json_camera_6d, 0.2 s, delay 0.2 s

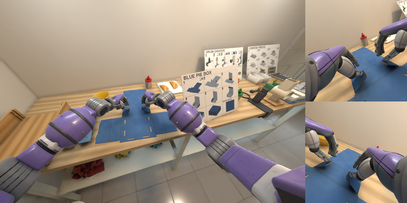R -56 18 663, -38 57 73, -30 -82 49, 16, tips 22 31 124, 21 62 126, 4 62 125, -12 63 122. L -166 29 649, 30 50 81, 2 85 -53, 16, tips 22 -31 125, 21 -62 125, 4 -62 125, -12 -63 122. Base. Camera 506, 0 -75 -66
{"right": {"position": [-0.056, 0.018, 0.663], "rotation": [-0.877, 0.034, -0.480, -0.300, -0.818, 0.490], "gripper": 0.016, "thumb": [0.022, 0.031, 0.124], "index": [0.021, 0.062, 0.126], "middle": [0.004, 0.062, 0.125], "ring": [-0.012, 0.063, 0.122]}, "left": {"position": [-0.166, 0.029, 0.649], "rotation": [0.952, -0.178, -0.248, 0.020, 0.847, -0.531], "gripper": 0.016, "thumb": [0.022, -0.031, 0.125], "index": [0.021, -0.062, 0.125], "middle": [0.004, -0.062, 0.125], "ring": [-0.012, -0.063, 0.122]}, "base": [0.000, 0.000, 0.000]}

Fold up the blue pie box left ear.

{"right": {"position": [-0.070, 0.040, 0.678], "rotation": [-0.861, 0.030, -0.507, -0.313, -0.819, 0.482], "gripper": 0.017, "thumb": [0.015, 0.030, 0.125], "index": [0.021, 0.062, 0.126], "middle": [0.004, 0.062, 0.125], "ring": [-0.012, 0.063, 0.122]}, "left": {"position": [-0.150, 0.049, 0.668], "rotation": [0.945, -0.182, -0.270, 0.012, 0.848, -0.530], "gripper": 0.017, "thumb": [0.015, -0.030, 0.125], "index": [0.021, -0.063, 0.126], "middle": [0.004, -0.062, 0.125], "ring": [-0.012, -0.062, 0.122]}, "base": [0.000, 0.000, 0.000]}
